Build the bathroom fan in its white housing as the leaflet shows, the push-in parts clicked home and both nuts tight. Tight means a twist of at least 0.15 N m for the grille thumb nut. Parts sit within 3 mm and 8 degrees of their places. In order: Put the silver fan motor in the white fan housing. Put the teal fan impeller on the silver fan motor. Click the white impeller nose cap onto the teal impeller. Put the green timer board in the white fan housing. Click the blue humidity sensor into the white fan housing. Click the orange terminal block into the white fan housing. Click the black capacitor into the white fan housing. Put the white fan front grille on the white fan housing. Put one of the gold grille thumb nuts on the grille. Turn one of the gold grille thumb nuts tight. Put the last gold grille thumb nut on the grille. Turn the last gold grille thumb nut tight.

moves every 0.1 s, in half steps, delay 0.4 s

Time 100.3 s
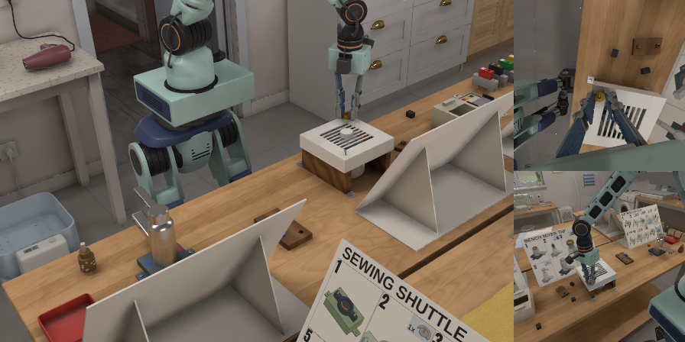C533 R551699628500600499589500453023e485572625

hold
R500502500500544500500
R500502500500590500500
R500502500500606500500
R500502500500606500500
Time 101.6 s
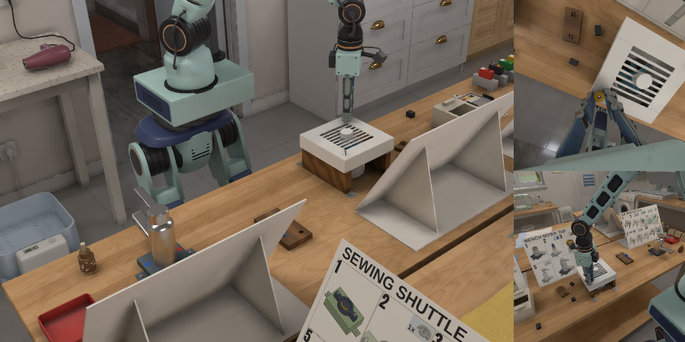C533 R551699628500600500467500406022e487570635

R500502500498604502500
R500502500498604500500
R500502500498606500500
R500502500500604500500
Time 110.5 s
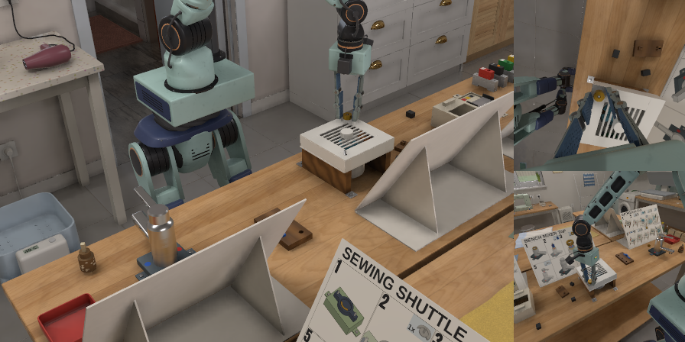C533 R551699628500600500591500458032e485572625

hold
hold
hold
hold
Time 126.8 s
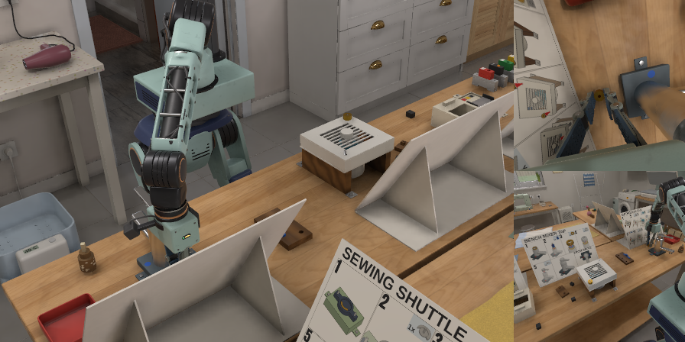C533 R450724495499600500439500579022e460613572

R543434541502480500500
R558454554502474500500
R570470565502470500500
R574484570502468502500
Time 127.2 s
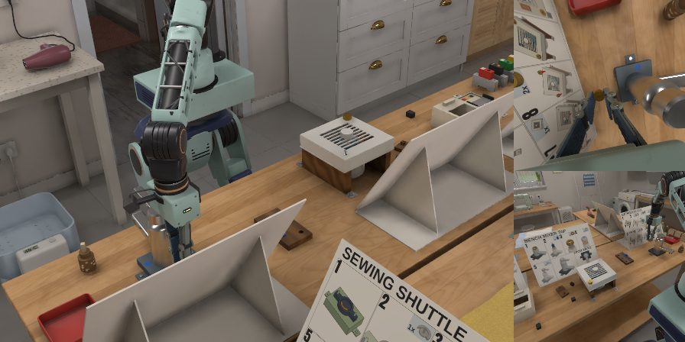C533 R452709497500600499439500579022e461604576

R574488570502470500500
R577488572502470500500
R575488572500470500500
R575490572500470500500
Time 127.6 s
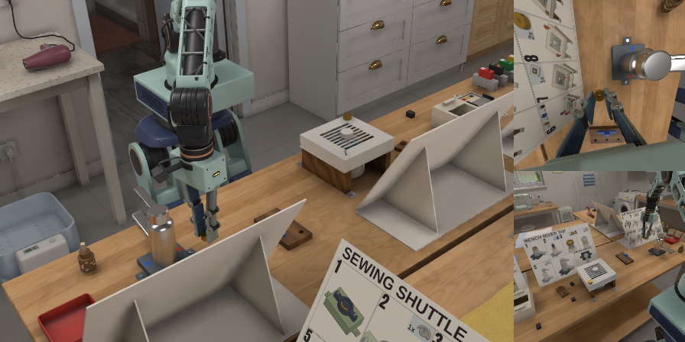C533 R465700510500600499424500565022e466591587

R574490570502470500500
R574488568502470500500
R575488572502470500500
R573490572502470500500
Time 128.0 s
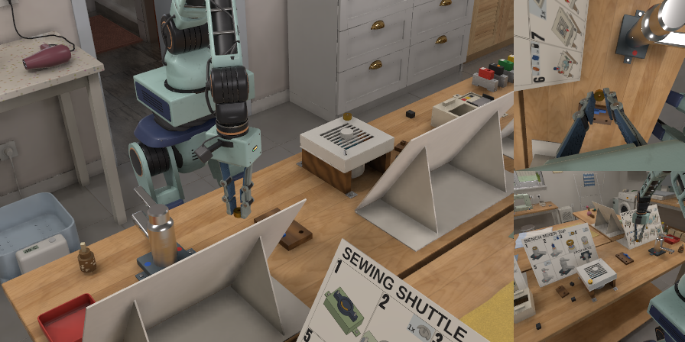C533 R482697525500600499411500545022e472581598

R574490570502470500500
R574490568500470500500
R574490570500472500500
R572488570502472500500
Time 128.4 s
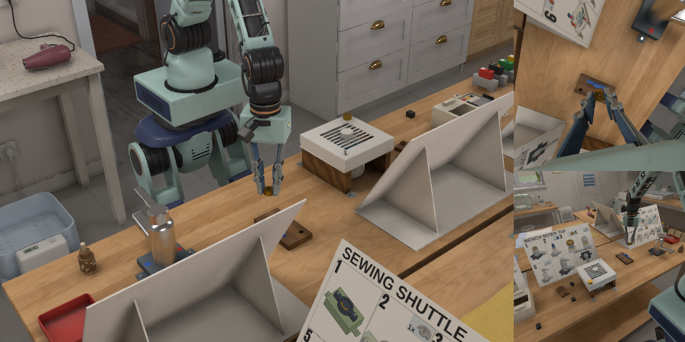C533 R499695541500600499403500524022e475575608

R574488570502470500500
R574490570502470500500
R572492570502470500500
R570494567500470498500
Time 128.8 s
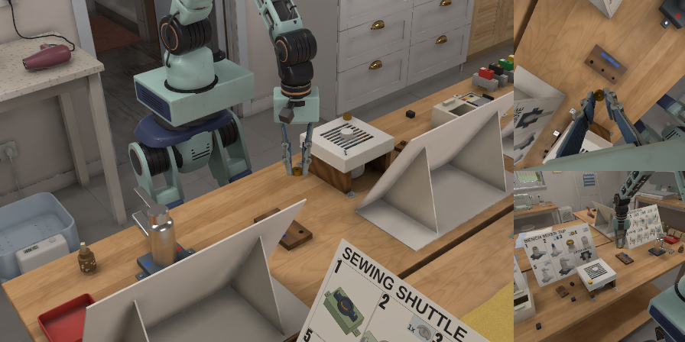C533 R513693554500600499400500504022e478572617

R565496561500470498500
R552502550502476500500
R538510536502484500500
R525520523
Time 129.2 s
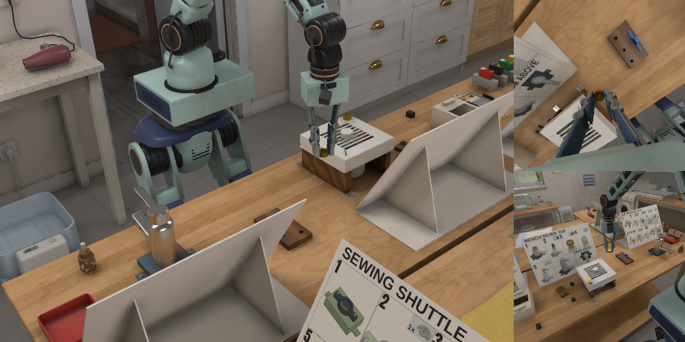C533 R532691571500600500402500478022e481571623

R516524514500498498500
R509516507
hold
R500500500
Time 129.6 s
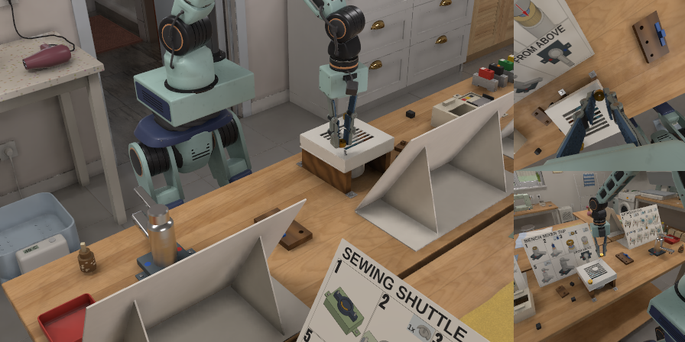C533 R542692581500600500407500463022e485571626

hold
hold
hold
R502502500
R504506498
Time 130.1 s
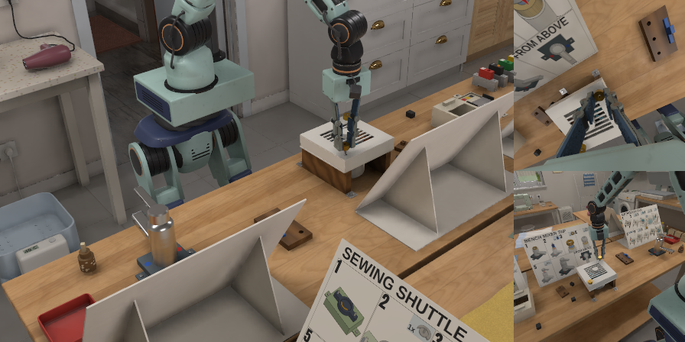C533 R544695583500600500407500463022e487572625

R504508496
R502508498
R500508500
hold
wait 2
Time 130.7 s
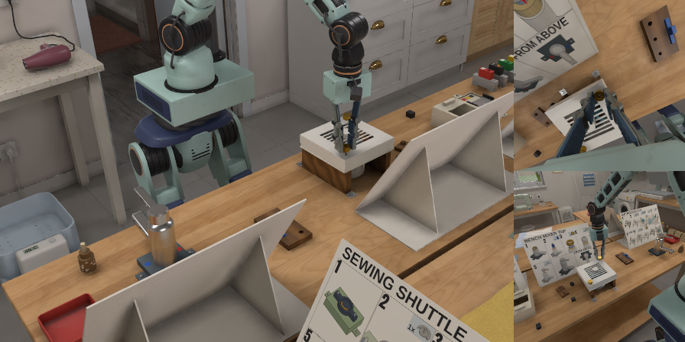C533 R544696582500600500407500463022e488573625

R500506500
R500512500500506500500
R500508500500542500500
R502504500500582500500
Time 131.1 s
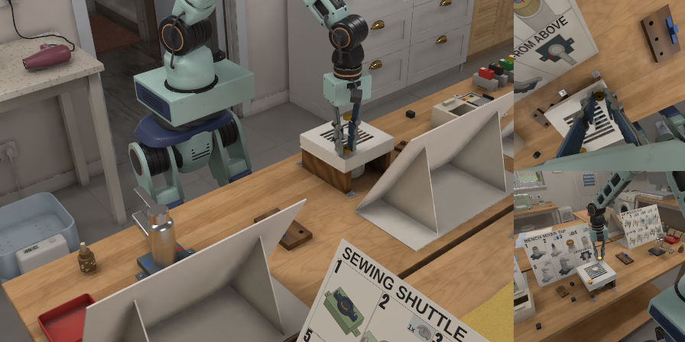C533 R544697582500600500407500463022e488574624

R502504500500598502500
R500504500500604500500
R500504500500604500500
R500504500500604500500
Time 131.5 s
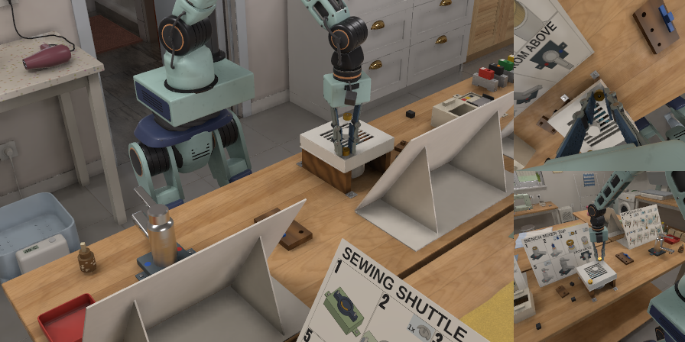C533 R544698582500600500401500484022e489574625

R500504500500602500500
R500504500500606502500
R500504500500602502500
R500504500500604500500
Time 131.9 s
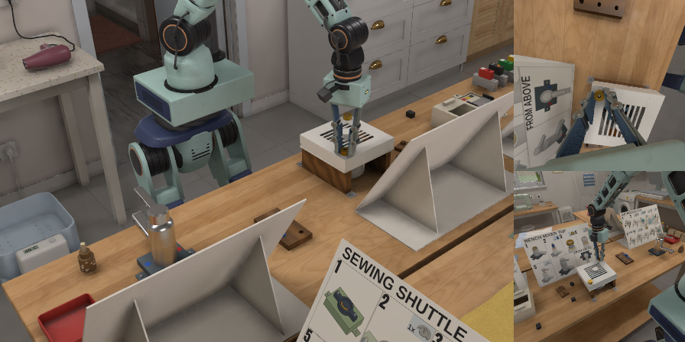C533 R544698582500600500418500557022e493574629

R500504500500604500500
R500504500500598500500
R500504500500560500500
R500504500500514502510
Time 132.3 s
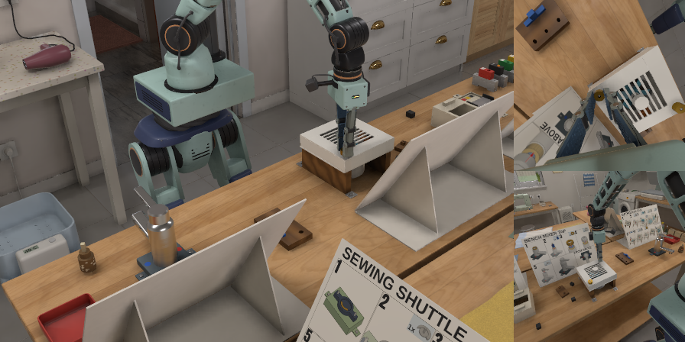C533 R544698582500600500482500598022e497576634

R500504500500460502500
R502502500500416500500
R500498498500398498500
R498498500500396500500
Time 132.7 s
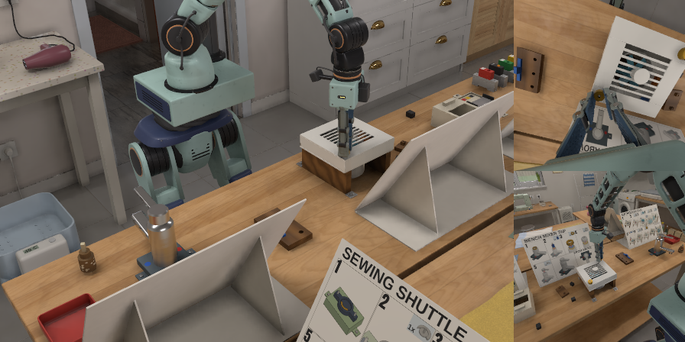C533 R544698582500600500536500593022e500577639

R500500500500396500500
R502500500502396500500
R500500500502394500500
R500500500500394500500
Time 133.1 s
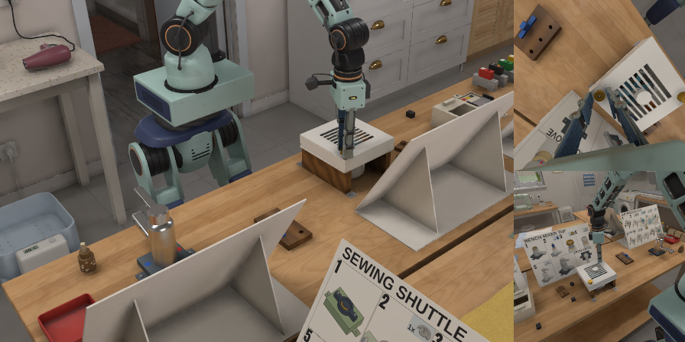C533 R544699582500600500476500597032e498576635

R500500500500396500500
R500498500500396500500
R500498500502396500500
R500500500502394500500
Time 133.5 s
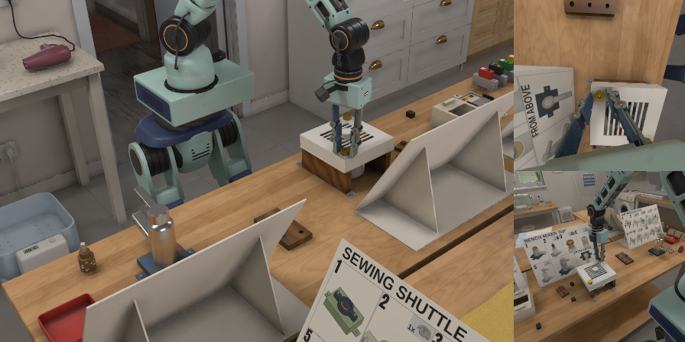C533 R544699582500600500414500551032e494575630

R500502500500396500500
R500500500500398500500
R500498500500396500500
R500500500500394500500
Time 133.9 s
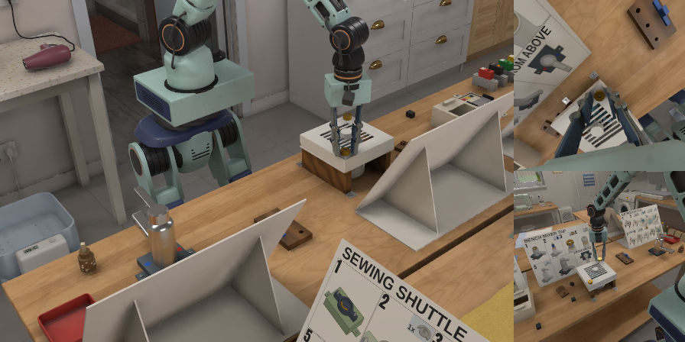C533 R544698582500600500403500474032e490574625

R500502500502396500500
R500500500502396500500
R500500500500396500500
R500500502500396500500
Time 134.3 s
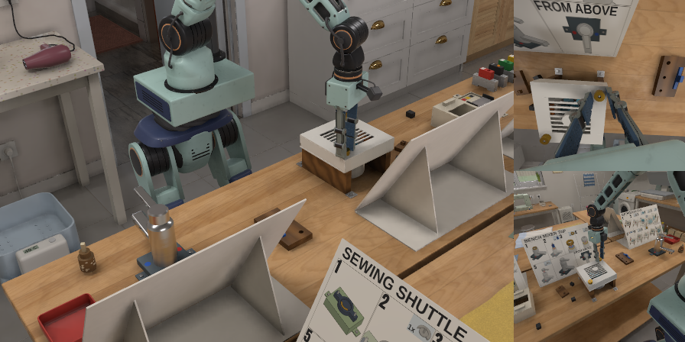C533 R544698582500600500442499418032e487574620

R500500500500394500500
R500500498500402498468
R500502500500438500500
R500502500500480500500
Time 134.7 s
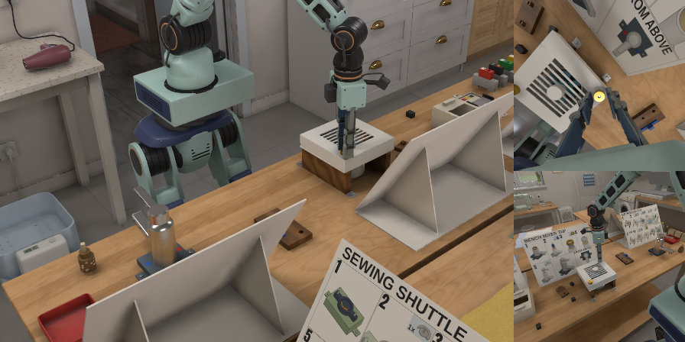C533 R544698582500600500517500401032e483575615

R502502500
hold
hold
R502502500500544500500
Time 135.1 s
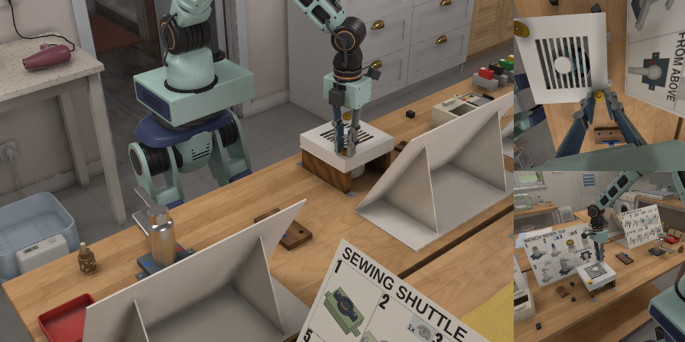C533 R544699582500600500574500433023e480576611

R502502500500586500500
R502502500500602500500
R502502500500602500500
R502502500500602500500
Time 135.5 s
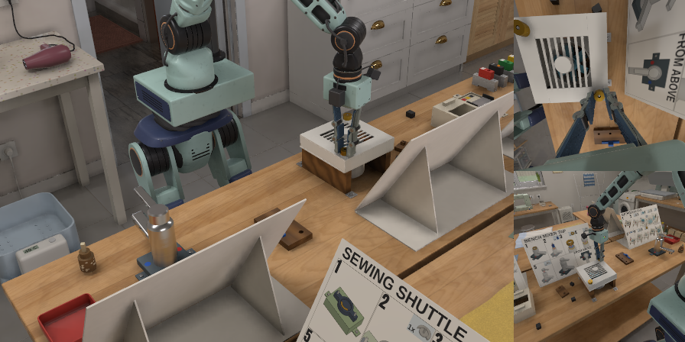C533 R544699582500600500572500431022e480576611

R502502500500604500500
R502502500500604500500
R502502500500602500500
R502502500500604500500
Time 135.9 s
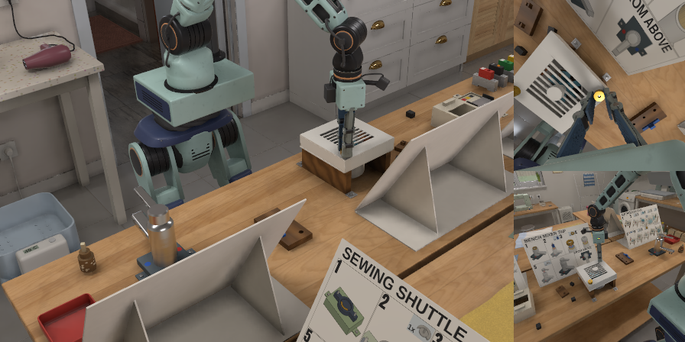C533 R544699582500600500506500400022e483575615

R502502500500602500500
R502502500500602500500
R502502500500602500500
R502502500500602500500
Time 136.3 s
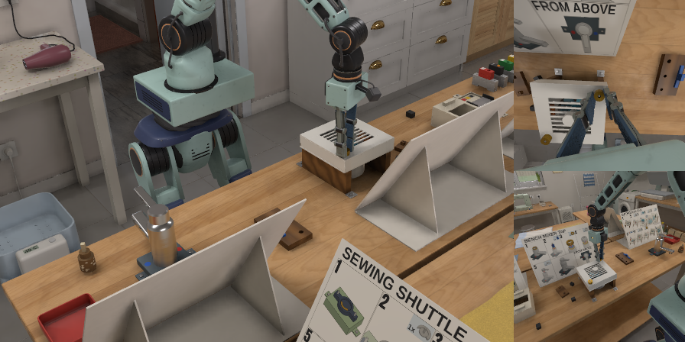C533 R544699582500600500433500425022e487574620

R500502500500602500500
R500502500500602500500
R500502500500602500500
R500502500500600500500
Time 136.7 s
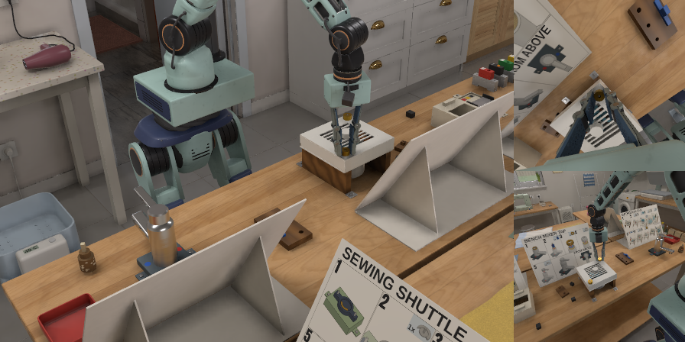C533 R544699582500600500400500493022e490574625

R500502500500602502500
R500502500500602502500
R500502500500602502500
R500502500500602500500
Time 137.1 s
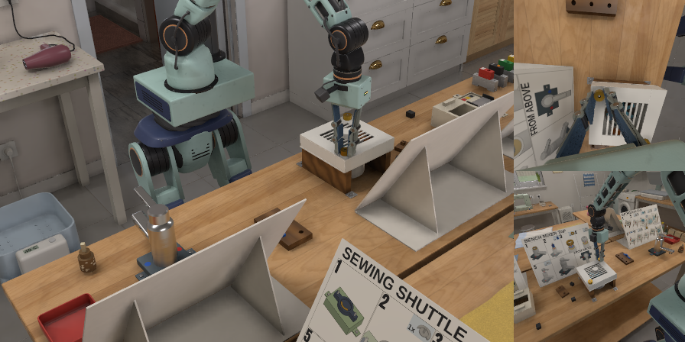C533 R544699582500600500424500565022e494575630

R500502500500596500500
R500502500500558502500
R500502500500512502510
R500502500500458500500
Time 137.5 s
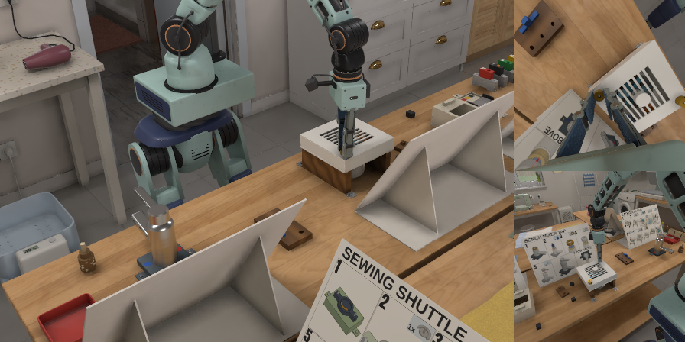C533 R544699582500600500481500598022e498576635

R500502500500416500500
R500500500500396500500
R500500500500392500500
R500498500500394500500
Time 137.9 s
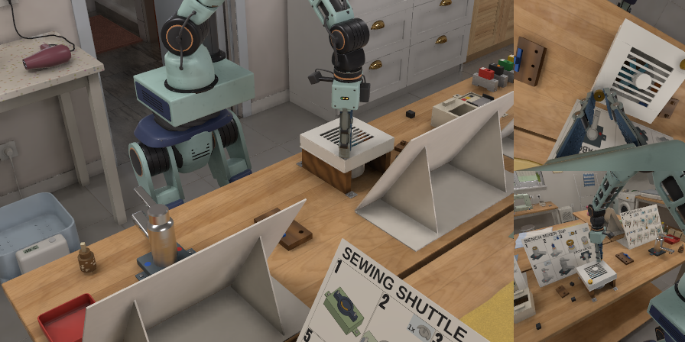C533 R544699582500600500521500598026e500577638

R500498500500394498500
R500500500500394500500
R500500500500396500500
R502500500502394500500
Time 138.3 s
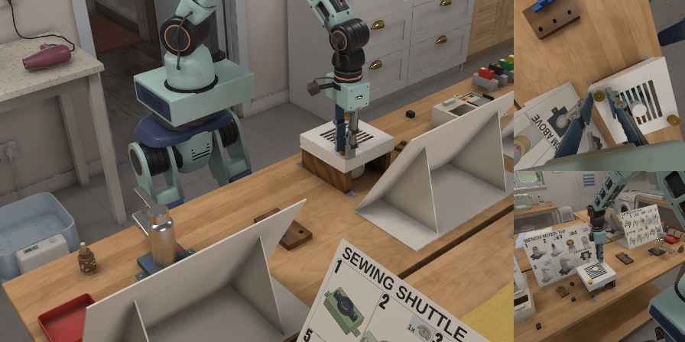C533 R544699582500600500447500585032e497576633

R500500498502394500500
R500500498500396500500
R500498500500396500500
R500500502500396500500
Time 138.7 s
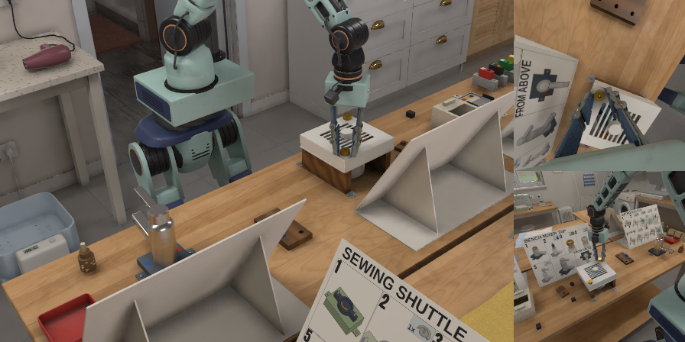C533 R544699582500600500402500521032e492574628

R500500500500394500500
R500500500500394500500
R500500500502396500500
R500500500502396500500
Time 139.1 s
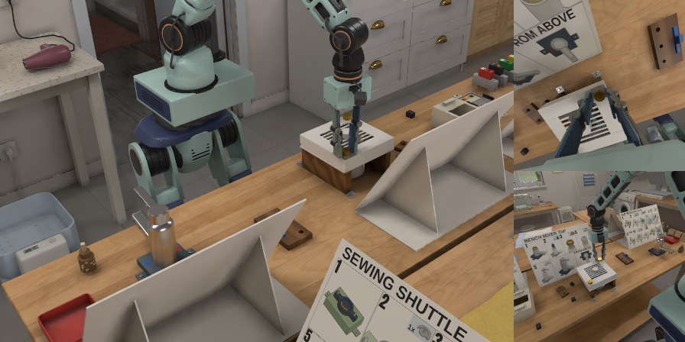C533 R544699582500600500417500445032e489574623

R500500500500394500500
R500500500500394500500
R500500500500396500500
R500500500500396500500
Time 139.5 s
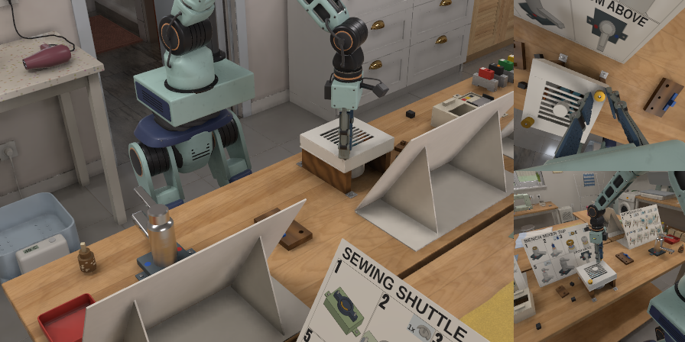C533 R544699582500600500482500402032e485575618

R500500500500400500500
R500500500500438500500
hold
R500500502500498500500
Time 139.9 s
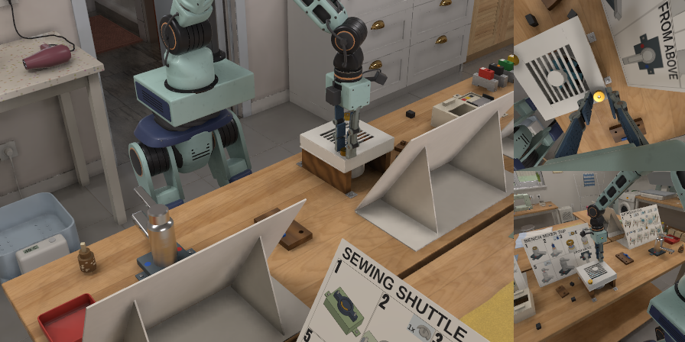C533 R544699582500600500558500418032e482575613

R500500500500500500468
hold
hold
hold
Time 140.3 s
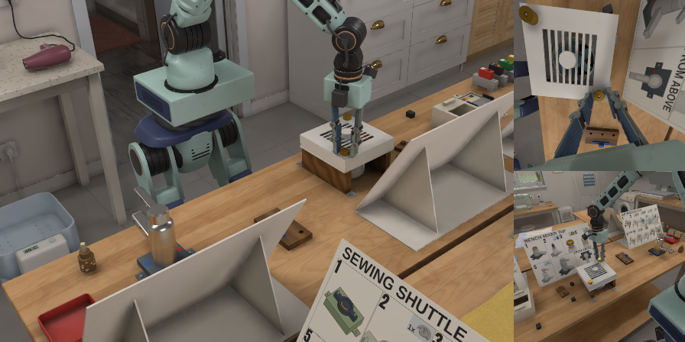C533 R544699582500600500584500445032e479576610

hold
hold
hold
hold
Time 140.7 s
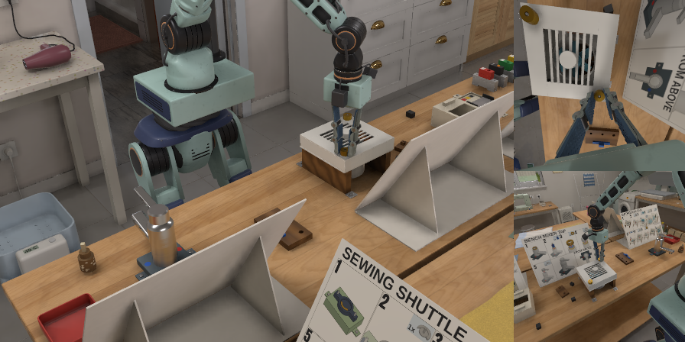C533 R544699582499600500584500446022e479576610

R502500500500544498500
R502500500500588498500
R502502500500604500500
R502502500500606500500
R500502500500606500500
